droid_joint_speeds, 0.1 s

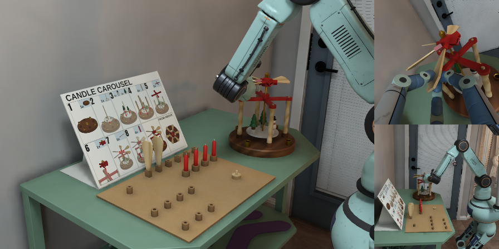R joints -3 26 118 -96 70 -59, 487 -210 1064, 30 -92 -26, -54 6 -84, 1, tips 0 -11 146, 6 4 145, -6 4 146. Torso joints 277. Base. Camera -200 1002 1436, 58 -74 -35, -79 -62 2

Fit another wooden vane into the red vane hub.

[0.03, 0.73, -1.45, 0.96, 0.73, -0.74, 1.00, 0.000, 0.000, 0.000, 0.000, 0.000, 0.000, 0.000, 0.000, 0.000, 0.000, 0.000, 0.000, 0.00]
